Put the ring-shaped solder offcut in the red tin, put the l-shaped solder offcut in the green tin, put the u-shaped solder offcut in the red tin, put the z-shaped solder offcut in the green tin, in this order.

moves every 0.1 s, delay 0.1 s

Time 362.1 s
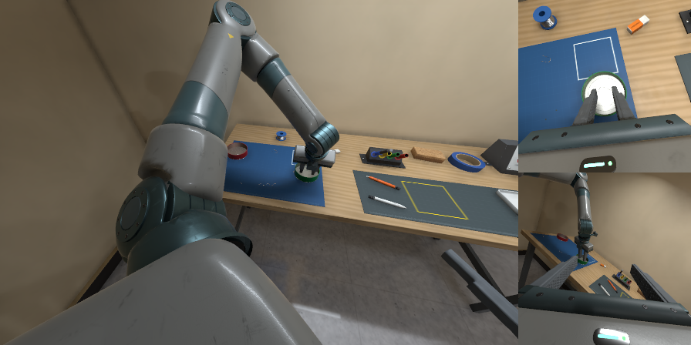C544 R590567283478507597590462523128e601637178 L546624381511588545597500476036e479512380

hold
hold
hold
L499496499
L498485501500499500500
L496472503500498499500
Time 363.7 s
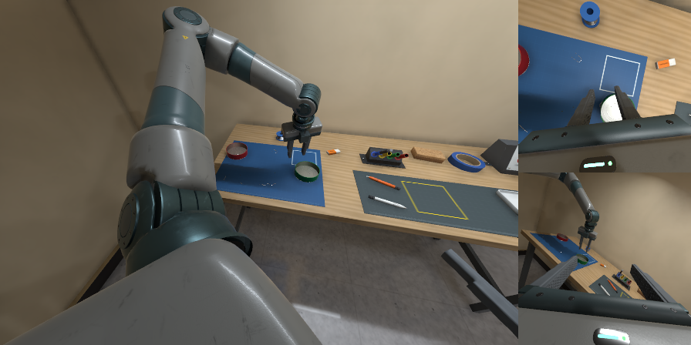C544 R590567283478507597590462523128e601637178 L534613395507596528597487519048e451515381

L480503523490477498500
L480503523490477498500
L480503523490477498500
L480503523490477499500
L479503524491478500500
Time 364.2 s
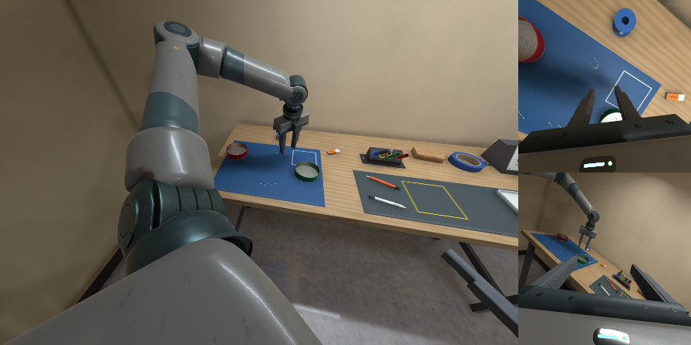C544 R590567283478507597590462523128e601637178 L527615405504599515586489550048e444521381

L479503524491479500500
L481503523492481501500
L482503520493483501500
L485502517495487501500
L488501513497490501500
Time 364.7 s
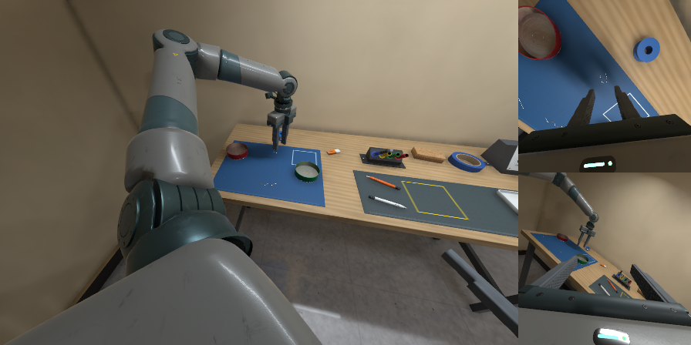C544 R590567283478507597590462523128e601637178 L519616415501600503568497573048e442524382

hold
L496499503
L498499500500499500500
hold
hold
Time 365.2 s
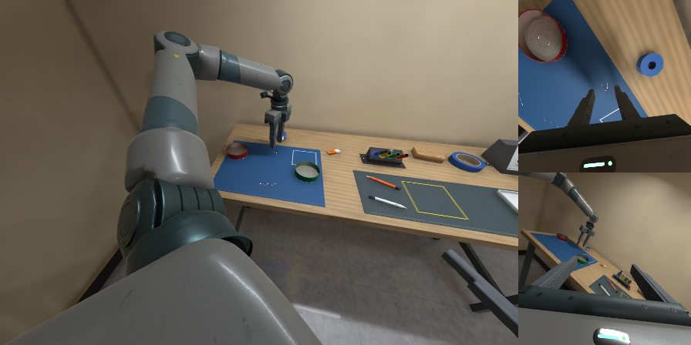C544 R590567283478507597590462523128e601637178 L516617418500600500561500579048e442525382

L500498499
hold
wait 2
L499501500503500504479
L498503500506500508500
L497505501510500512500e527487502
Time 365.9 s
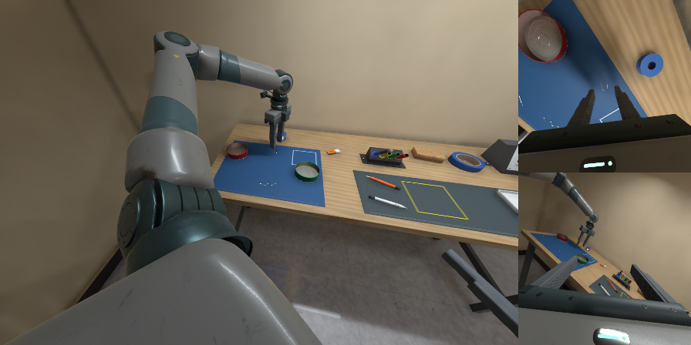C544 R590567283478507597590462523128e601637178 L516617418499600501561500579030e444523382

L496506501512500515500e534486502
L496506501513500516500
L497506501513500517500
L497506500512500516500
L498505500511500514500
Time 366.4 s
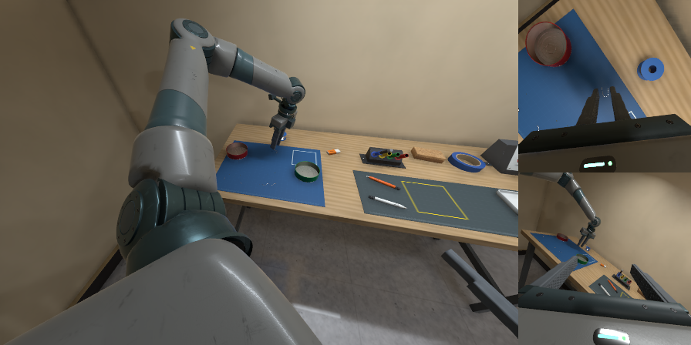C544 R590567283478507597590462523128e601637178 L514620419480597515561500579027e455519382

L498504500510500512500
L498505500509500511500
L499506499507500509500
L499508499505500507500
L499509499
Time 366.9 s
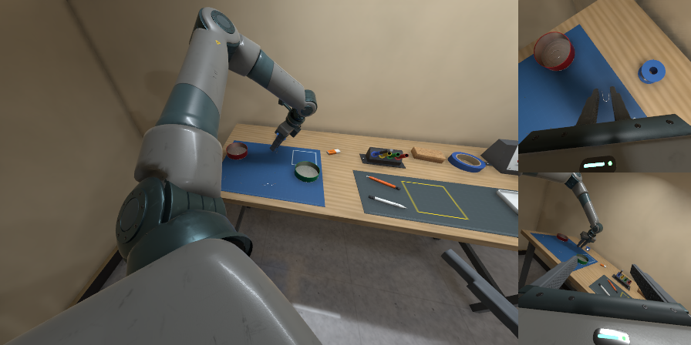C544 R590567283478507597590462523128e601637178 L514623420464589528561500579027e470515382

L499509499
hold
hold
L500500499
hold
hold
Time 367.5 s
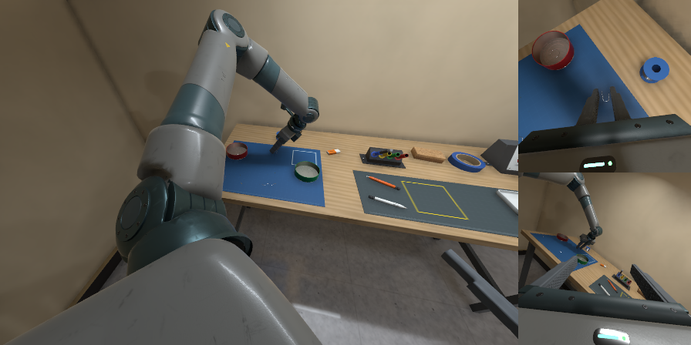C544 R590567283478507597590462523128e601637178 L514626420461587530561500580027e474516382

L500499499500500500487
hold
L500498499
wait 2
L500497499
L499492499500501500500
L499487498500503499500
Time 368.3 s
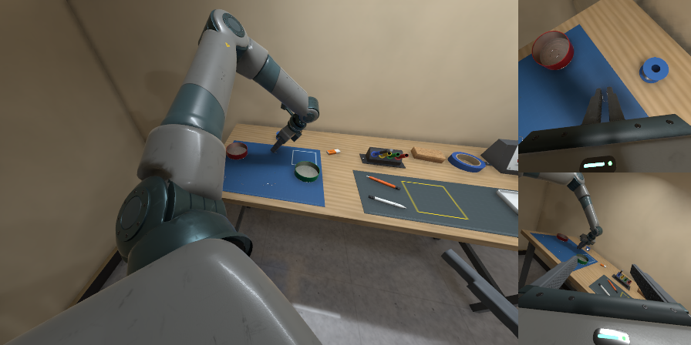C544 R590567283478507597590462523128e601637178 L514625420461587530561500580014e474516382

L497481498499507499500
L494479498499510499500
L491480498498512499500
L489483498498512499500
L488486498498510499500
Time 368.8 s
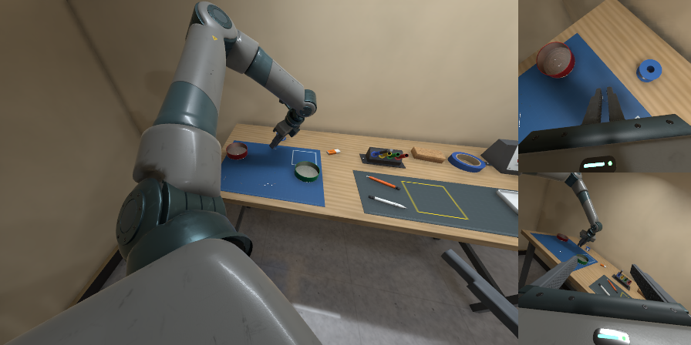C544 R590567283478507597590462523128e601637178 L512619419465588532569501572014e467513381

L489489498499508499500
L492493498
L496495499500503500500
hold
hold
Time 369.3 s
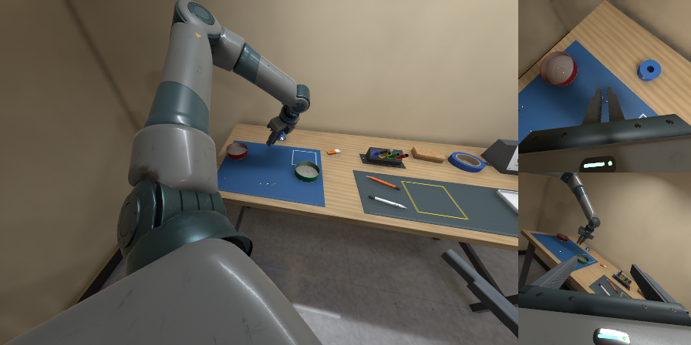C544 R590567283478507597590462523128e601637178 L509616419470589534576501566014e458512380

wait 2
L490493498500504499500
L479488497499510499500
L467485495499516499500
L461486495499520499500
L464491495499519499500e429533492
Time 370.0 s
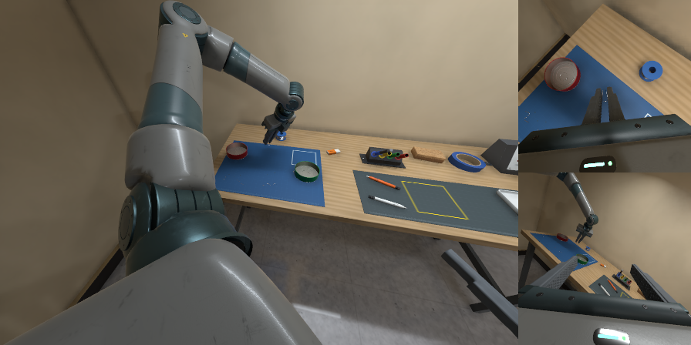C544 R590567283478507597590462523128e600637178 L503613419473589536581501559014e448513379

L469494496500517499500e437540492
L474497496500514500500e446542492
L478497496501513500500
L480497496501512501500e465528490
L482498496501511501500e473508488
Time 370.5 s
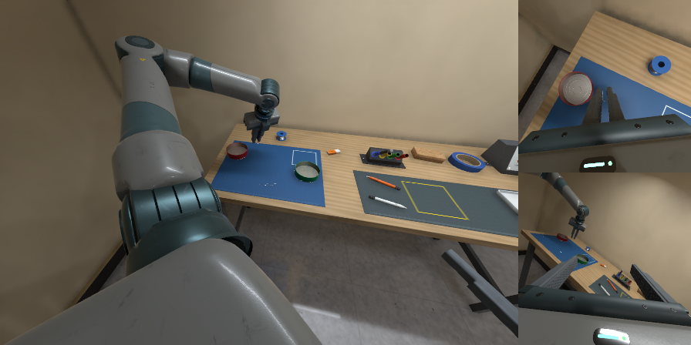C544 R590567283478507597590462523128e601637178 L491611418484590540592499538014e421528375

L482498497501510501500e481487486
L482498497501510501500e485473484
L480499497501511501500e486464481
L473502496501514500500e483457474
L466505495502518500500
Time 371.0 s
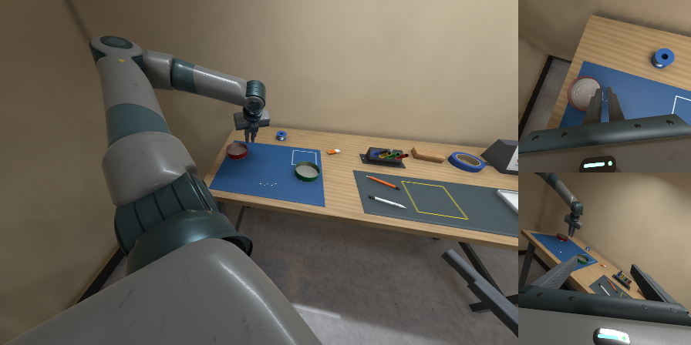C544 R590567283478507597590462523128e601637178 L485611417490589544597500523014e413524369

L463512494503519500500
R500499498 L467518494503518500500
L476525496502512501500
L485527497
L493524498
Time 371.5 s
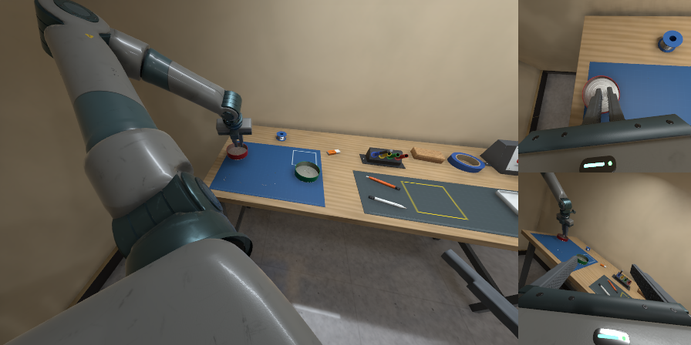C544 R590567283478507597590462523128e601637178 L472618416501588548600500499014e405512359

L497519499500501500500
L499511498
hold
hold
hold
